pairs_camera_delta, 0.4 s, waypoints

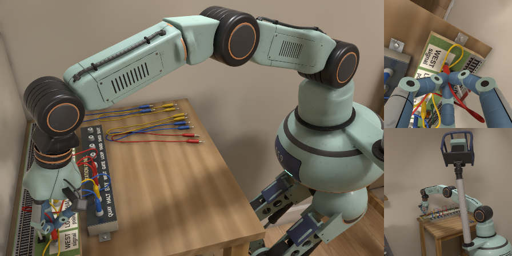R -264 178 679, -20 85 49, -95 -5 -32, 0, tips 0 -7 145, 8 4 145, -7 4 145. Base. Camera 612, 0 -83 -55

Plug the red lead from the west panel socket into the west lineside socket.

position x=+0 y=+10 z=+7 thumb thumb_x=+0 thumb_y=+4 thumb_z=-2 index index_x=-7 index_y=-4 index_z=-4 middle middle_x=+7 middle_y=-4 middle_z=-4 | base forward=+0 left=+0 turn_left=+0.0
